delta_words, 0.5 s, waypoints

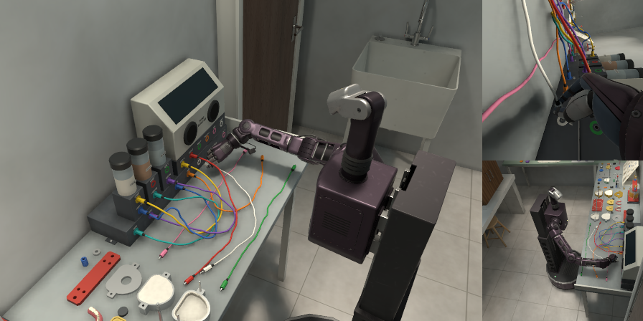R -115 972 1207, -64 75 15, -42 -18 -89, 2, tips 13 29 104, 13 50 106, 6 38 53, -8 36 47, -18 35 43. Base. Camera 1012, 0 62 79, 100 0 0

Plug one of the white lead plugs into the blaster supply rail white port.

R left 3 down 1 away 2 tipaway 0 close 2t502514495i502486495m500500500r500500500l501499500 B500500500
